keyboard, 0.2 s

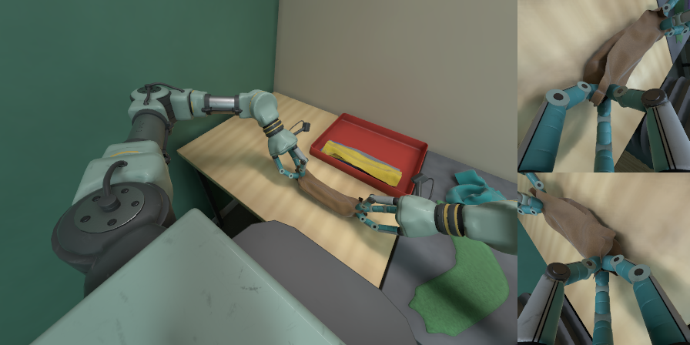R 283 430 219, -51 72 47, 52 70 -49, 1, tips 0 -10 146, 6 0 147, -9 3 148. L 128 429 350, 52 72 -46, 54 -70 -48, 4, tips 0 11 144, 9 -4 143, -8 -4 143. Base. Camera 480, 0 77 64, 100 0 0

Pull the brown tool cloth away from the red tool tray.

R> r2 z24 L> r2 x1
